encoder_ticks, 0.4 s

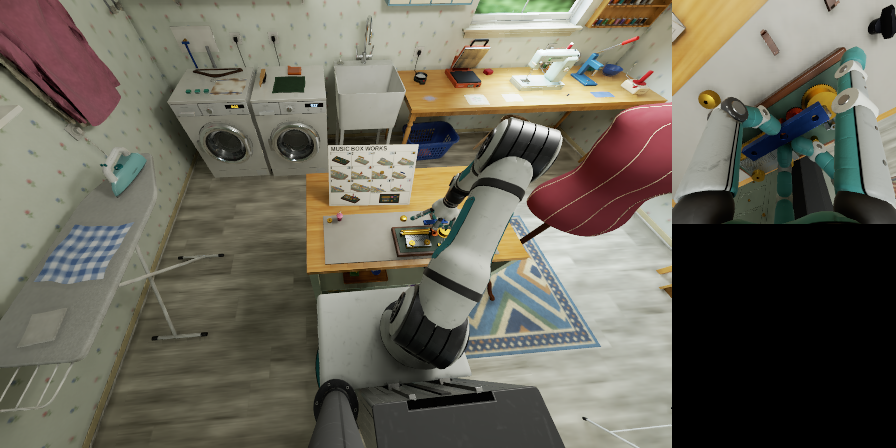R joints 35 51 97 1 32 145, 504 -306 97, 0 0 -100, -100 1 0, 20, tips 0 -20 133, 95 -31 143, 10 14 132, -9 14 132, -97 -31 142. Torso joints 889. Base. Camera 3 193 941, 53 -5 -84, -9 -100 1
2448,2634,3146,2057,2417,3693,20,0,-20,133,95,-31,143,10,14,132,-9,14,132,-97,-31,142,889,0,0,2048

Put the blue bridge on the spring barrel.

2507,2656,3114,2056,2427,3645,5,0,-8,125,100,-32,140,9,3,125,-9,4,126,-99,-32,141,890,0,0,2048
